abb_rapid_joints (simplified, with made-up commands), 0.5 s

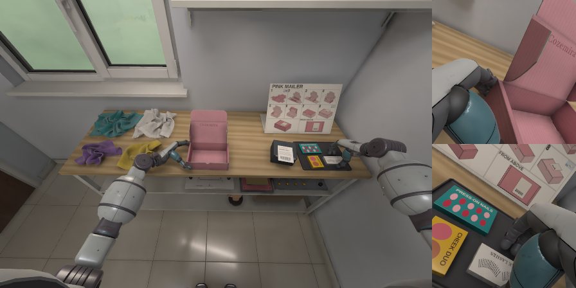R joints 23 49 -2 77 54 -53 -10, 660 -642 792, -1 0 -100, 100 0 -1, 66, tips 21 14 153, 30 101 154, 6 101 154. L joints 19 23 -9 88 83 -45 5, 664 148 797, 2 -89 -47, -100 -2 0, 119, tips 22 21 147, 30 -135 150, 6 -130 154. Torso joints 540. Base. Head 1 50. Camera 142 1 1514, 64 1 -77, 2 -100 0
T_ROB_R: MoveAbsJ [22.7,48.8,-2.1,76.9,54.3,-53.3,-10.3], v10, fine, tool0;
T_ROB_R: g_MoveTo 66.1;
T_ROB_R: Set_thumb [21.2,14.5,153.0];
T_ROB_R: Set_index [29.7,100.9,154.4];
T_ROB_R: Set_middle [5.7,101.0,154.4];
T_ROB_L: MoveAbsJ [18.7,23.3,-9.2,87.8,82.7,-45.3,5.2], v10, fine, tool0;
T_ROB_L: g_MoveTo 119.0;
T_ROB_L: Set_thumb [21.6,21.0,146.5];
T_ROB_L: Set_index [30.1,-134.5,150.2];
T_ROB_L: Set_middle [6.3,-129.8,154.0];
Set_torso [540.0];
Set_base [0.0,0.0,0.0];
Set_head [1.1,50.0];

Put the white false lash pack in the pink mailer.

T_ROB_R: MoveAbsJ [22.9,48.4,-2.4,76.0,54.3,-52.8,-10.9], v20, fine, tool0;
T_ROB_R: Set_thumb [21.0,14.5,152.9];
T_ROB_R: Set_index [29.7,101.1,154.4];
T_ROB_R: Set_middle [5.7,100.9,154.5];
T_ROB_L: MoveAbsJ [18.8,23.3,-9.3,88.0,82.3,-45.2,5.6], v10, fine, tool0;
T_ROB_L: g_MoveTo 118.4;
T_ROB_L: Set_thumb [18.6,12.0,148.5];
T_ROB_L: Set_index [29.1,-122.5,154.2];
T_ROB_L: Set_middle [6.3,-122.8,154.0];
